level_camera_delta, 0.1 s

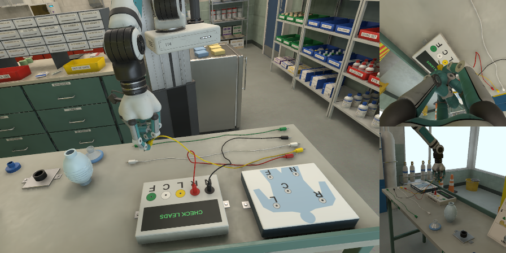R -147 335 452, 1 100 -7, 100 -1 5, 21, tips 0 31 92, 9 0 141, -3 -10 125, 8 -13 108, -14 -1 144. Base. Camera 1381, -5 54 84, 100 10 0

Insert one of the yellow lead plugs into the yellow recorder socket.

R535512480499505481507t500497508i484501489m492495488r505496486l516502490
